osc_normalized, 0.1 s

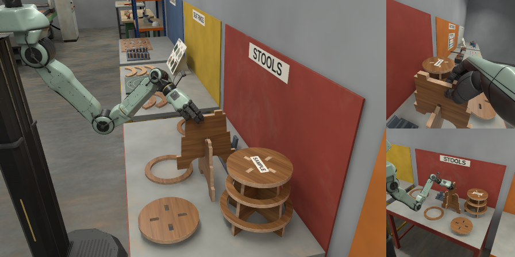R 738 -123 364, 57 -7 -82, 15 -97 18, 9, tips 20 41 148, 31 71 149, 9 69 149, -14 52 67. Base. Camera 636 -1380 976, 6 88 -46, 100 -7 -2

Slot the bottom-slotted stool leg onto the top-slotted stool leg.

[0.000, 0.001, -0.025, 0.000, 0.000, 0.000, 1.00, 0.000, 0.000, 0.000, 0.000, 0.000, 0.000, 0.000, 0.000, 0.000, 0.000, 0.000, 0.000, 0.000, 0.000, 0.000]
